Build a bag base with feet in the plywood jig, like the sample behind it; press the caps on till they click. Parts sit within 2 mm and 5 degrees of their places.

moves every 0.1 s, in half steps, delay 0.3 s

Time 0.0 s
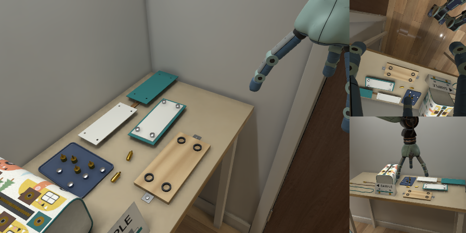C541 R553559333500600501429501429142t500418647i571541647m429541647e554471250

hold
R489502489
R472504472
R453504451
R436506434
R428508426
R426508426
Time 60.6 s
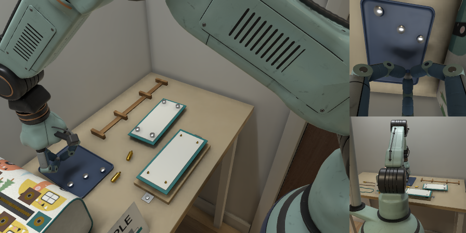C541 R429620355499600500411500454010t500487631i512507632m489507632e495506334

R570494490500538498500
R570498490500538500500
R570500492500538500500
R570500492500538498500
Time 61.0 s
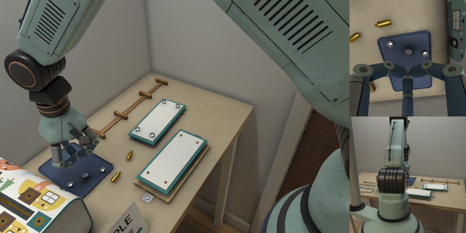C541 R442617353500600500402500478010t500487631i512507632m489507632e503496333

R570500490500538498500
R568500490500538500500
R570500490500538500500
R572500490498538498500
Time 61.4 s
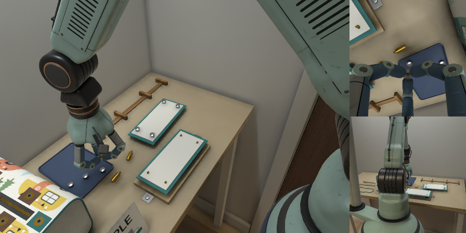C541 R459617350500600501401500511010t500487631i512507632m489507632e511489332

R570502490498536498500
R566506490500536500500
R552512493500538500500
R536518496500536498500
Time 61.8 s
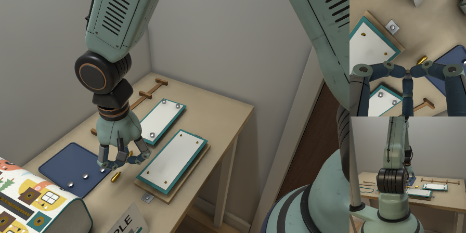C541 R475617348500600500408500538010t500487631i512507632m489507632e519483331

R516514499500522498500
R504506500
hold
hold
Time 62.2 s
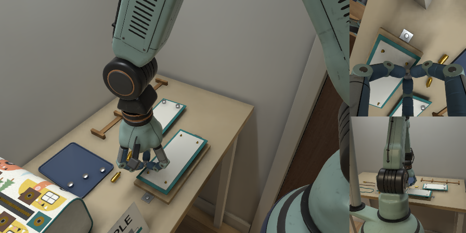C541 R481620347500600500417500556010t500487632i512507632m489507632e521482332

R500514500
R500526500
R500530500
R500526500
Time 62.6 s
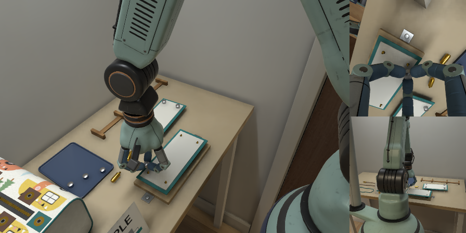C541 R481622347500600500417500556010t500487631i512507632m489507632e520483332

R502516500
hold
hold
hold
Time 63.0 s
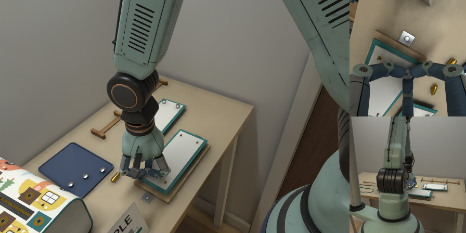C541 R481627347500600500417500556010t500487631i512507632m489507632e516486334

Rt500501500i498499499m502499499
Rt500500499i499500500m501500500
Rt500498500i502501500m498501500
Rt500498500
Rt500498500
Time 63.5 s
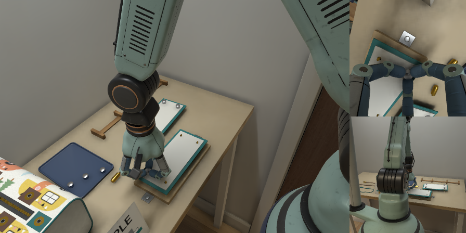C541 R481627347500600500417500556011t500487632i512507632m488507632e516486334

hold
R500492500t500499500m499501500
R500480500t500499501i501501501
R500478500t500504501i497498501m503498501
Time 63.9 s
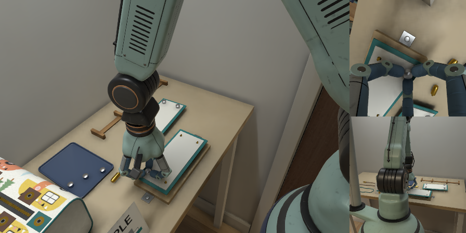C541 R481627347500600500417500556015t500485632i513508632m487508632e516486334

R500488500
Rt500505500i496498500
Rt500505500i495498500m504497500
Rt500505500i495498500m505497500
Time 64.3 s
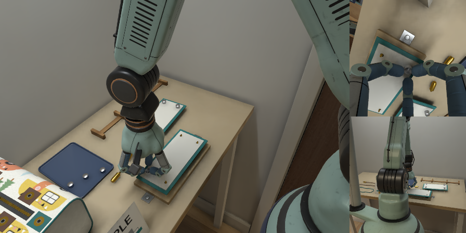C541 R481623347500600500417500556010t500488633i511506633m489507633e519483333

Rt500505500i496497500
Rt500505500i495497500m505498500
Rt500502499i497498498m503498498
R500506500t500503498i496497497m505497497
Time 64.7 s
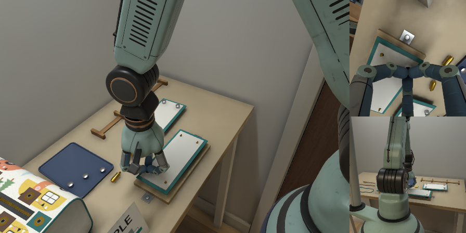C541 R481623347500600500417500556001t500492633i507505633m492504633e519483333

R500516500t500504497i495497496m505497496
R500524500
R500530500t500507496i492495494m508495494
R500532500t500512492i484490488m516491488
Rt500516488i478487481m522488481
